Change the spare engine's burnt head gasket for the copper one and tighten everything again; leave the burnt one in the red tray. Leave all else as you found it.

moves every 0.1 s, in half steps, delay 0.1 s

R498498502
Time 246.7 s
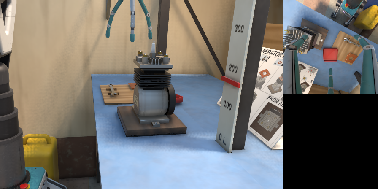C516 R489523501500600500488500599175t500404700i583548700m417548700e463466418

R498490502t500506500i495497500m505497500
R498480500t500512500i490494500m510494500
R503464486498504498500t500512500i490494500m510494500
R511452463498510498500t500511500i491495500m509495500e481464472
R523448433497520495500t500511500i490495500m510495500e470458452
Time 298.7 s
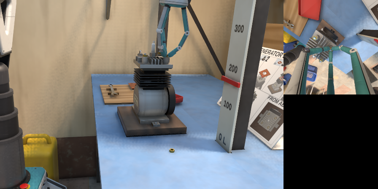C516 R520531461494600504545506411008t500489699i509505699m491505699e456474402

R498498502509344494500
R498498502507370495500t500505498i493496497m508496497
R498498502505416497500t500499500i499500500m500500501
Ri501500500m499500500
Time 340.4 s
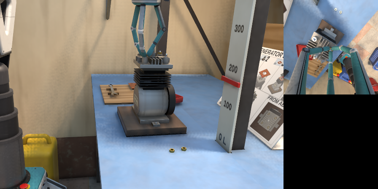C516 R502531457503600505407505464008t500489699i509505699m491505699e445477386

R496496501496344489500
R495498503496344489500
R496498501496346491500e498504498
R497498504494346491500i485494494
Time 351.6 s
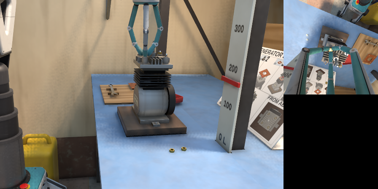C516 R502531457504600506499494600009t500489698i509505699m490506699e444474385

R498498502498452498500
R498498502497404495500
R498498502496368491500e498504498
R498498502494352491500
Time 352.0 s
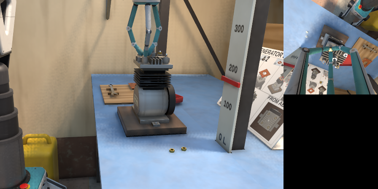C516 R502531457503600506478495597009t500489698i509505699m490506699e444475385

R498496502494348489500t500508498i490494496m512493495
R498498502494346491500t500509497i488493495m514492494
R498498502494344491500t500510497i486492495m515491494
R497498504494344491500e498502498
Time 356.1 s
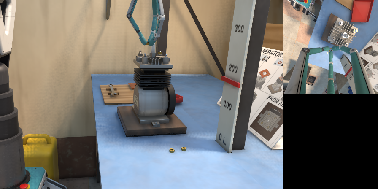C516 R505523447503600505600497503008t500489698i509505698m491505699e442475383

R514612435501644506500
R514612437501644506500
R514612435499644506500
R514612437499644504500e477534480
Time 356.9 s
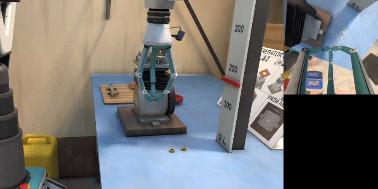C516 R510560425501600502498502400008t500489698i508505698m491505699e434487375

R512612443498638502500
R508602457498616500500
R505590472498586500500
R501568486498552500500
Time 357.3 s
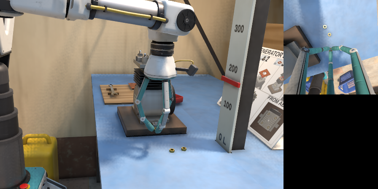C516 R512579415500600501429500430008t500489698i508505698m491505699e433493375

R499548496
R498530500
R498520502t500507498i489495496m511494496
R498512502t500502500i496498499m504498499
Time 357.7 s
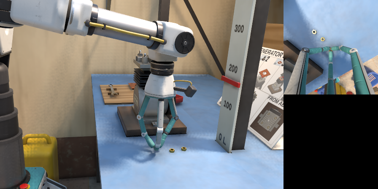C516 R513589413500600500415500448008t500489698i508505698m491505699e434497376

Rt500499500i501500500m499500500
Rt500499500i501501500m499500500
Rt500498500i501501500m498501500
Rt500498500i501501500
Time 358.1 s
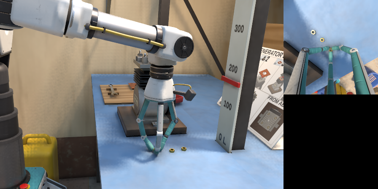C516 R513591413500600500415500448012t500487698i510505699m489506699e434498376

Rt500495500i505503500m495503500
Rt500495500i506504500m495503500
Rt500496501i505503500
Rt500498501m498502500
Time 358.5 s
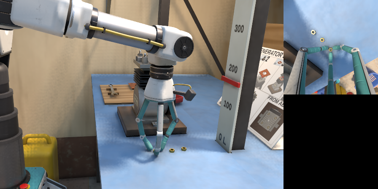C516 R513591413500600500415500448022t500482699i515508699m485508699e434498376

Ri501501500
Rt500499500
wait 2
R498486502t500504500i497498500m503498500
R499470504500504500500t500504499i496497499m505497499
R499438514500520500500t500501500i499499500m501499500e502476498
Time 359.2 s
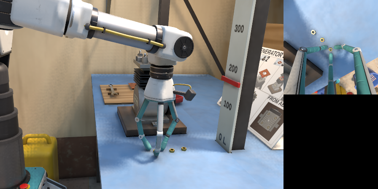C516 R513591413500600500415500447026t500481699i517510699m483510699e434498376

R500410524498542500500t500501500i499499500m501499500
R499384536498566500500t500506499i494497498m506496498
R498370544498586502500t500501500i499500500m501499500
R498360553498596502500t500504498i494497498m506496498
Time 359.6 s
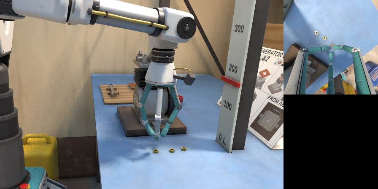C516 R513579416500600500407500464017t500485699i513507698m487507699e434493375

R500356555496600501500t500497501i503502502m497502502
R500356555496602501500
R500356555496604501500i504502502
R500358557496604501500e534450535
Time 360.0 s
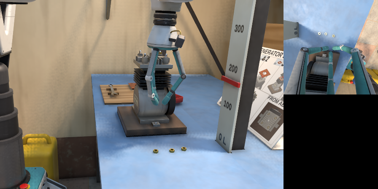C516 R513556424499600498402500518017t500485699i512507699m488507699e438486378

R500362565496604499500e541442544
R501372582494602499500e547446555
R502386598494602499500e549450564
R503408618494602499500e557446580
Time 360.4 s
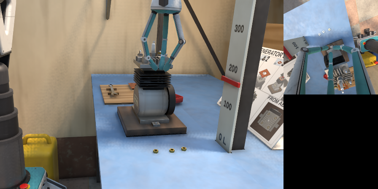C516 R514534434498600497428501569019t500484699i514508700m487508700e444477385

R502426631494604497500
R503442641494604497500
R502454643494602497500
R503464637494596497500
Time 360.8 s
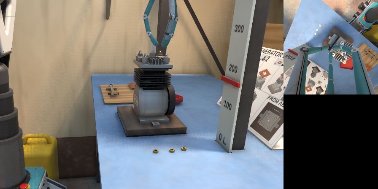C516 R515521454497600495477504597019t500484699i514508700m487508700e454469398

R503472625497586495500e528440591
R501486592497564495500e514440566
R499498559499540496500e505454540
R499504528
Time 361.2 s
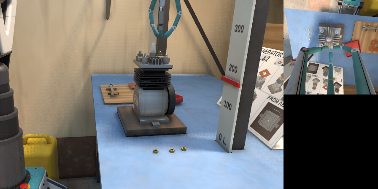C516 R516517474496600494526507596019t500484699i514508700m487508700e460461414

R498504512
hold
hold
R498498502500500500500
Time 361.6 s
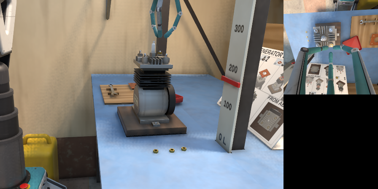C516 R516517478497600494534507594019t500484699i514508700m487508700e460459416

hold
hold
R496508501500490502500
R496520501500478502500
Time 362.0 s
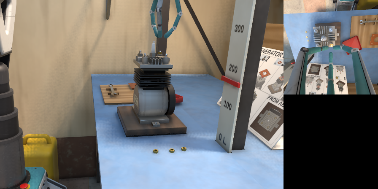C516 R516518478496600494533507594019t500484699i514508700m487508700e460459416

R496540501502458502500
R496554501503446505500
R495556503503452505500
R497552504502468502500
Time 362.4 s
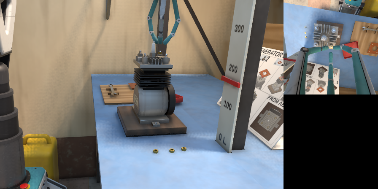C516 R516524478496600494512506599019t500484699i514508700m487508700e461462415

R497540504
R498530502t500502500i497498500m503498500
R498516502t500505500i495497500m505497500
hold
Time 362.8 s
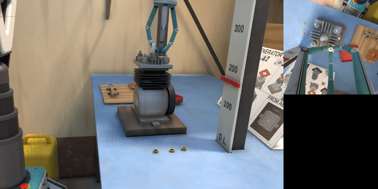C516 R516531478496600494502506600016t500485699i512507700m488507700e461466414

Rt500505500i497498500m501499500
Rt500503498i495497497m506496497
Rt500507497i489494495m512493495
Rt500511495i484492493m517490492
R496498501i485492494
